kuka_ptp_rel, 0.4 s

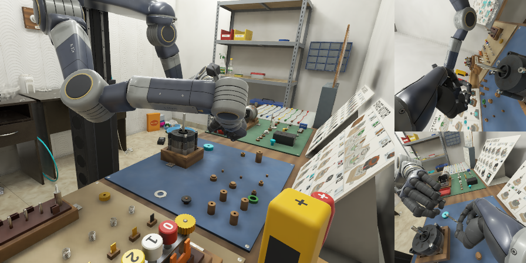R joints 15 56 -49 48 96 -93 -28, 488 -11 128, -68 29 -67, 40 91 -1, 0, tips 18 37 107, 19 51 108, 6 44 65, -10 41 58, -21 41 53. L joints 70 25 -91 113 67 -45 -76, 457 9 169, 64 -37 -67, 2 88 -47, 9, tips 18 -30 106, 18 -64 108, 6 -44 74, -10 -40 66, -21 -39 60. Torso joints 619. Base. Camera 764 -585 332, -49 82 -32, 85 53 6

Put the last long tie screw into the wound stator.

R: PTP_REL {A1 -0.64, A2 0.26, A3 0.10, A4 -1.02, A5 0.27, A6 -0.33, A7 -1.11}
R: GRIP(0.3)
L: GRIP(9.8)
